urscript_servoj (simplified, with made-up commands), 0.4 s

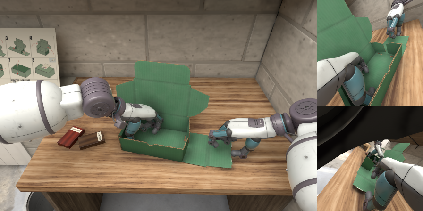R joints 41 26 -12 64 88 -93 -89, 684 -257 839, 0 37 -93, -1 93 37, 29, tips 24 23 135, 25 90 135, 8 55 93. L joints 56 33 -68 93 44 -51 27, 679 0 828, -6 -10 -99, -84 55 -1, 35, tips 24 -19 137, 23 -96 140, 8 -54 93. Torso joints 554. Base. Camera 236 -166 1379, 73 20 -65, 25 -97 -1
right: servoj([0.7167, 0.4571, -0.2060, 1.1136, 1.5272, -1.6275, -1.5593])
right: rq_move(192)
right: set_thumb([0.024, 0.023, 0.135])
right: set_index([0.025, 0.090, 0.135])
right: set_middle([0.008, 0.055, 0.093])
left: servoj([0.9787, 0.5732, -1.1846, 1.6297, 0.7751, -0.8822, 0.4673])
left: rq_move(179)
left: set_thumb([0.024, -0.019, 0.137])
left: set_index([0.023, -0.096, 0.140])
left: set_middle([0.008, -0.054, 0.093])
set_torso([0.554])
set_base([0.000, 0.000, 0.0000])

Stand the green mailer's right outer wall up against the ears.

right: servoj([0.7249, 0.4218, -0.1404, 1.0797, 1.6441, -1.6719, -1.5691])
right: rq_move(205)
right: set_thumb([0.023, 0.029, 0.132])
right: set_index([0.025, 0.089, 0.135])
right: set_middle([0.009, 0.055, 0.093])
left: servoj([0.9804, 0.5582, -1.1969, 1.5969, 0.7829, -0.8898, 0.4554])
left: rq_move(172)
left: set_thumb([0.022, -0.021, 0.137])
left: set_index([0.020, -0.106, 0.143])
set_torso([0.553])
set_base([0.000, 0.000, 0.0001])
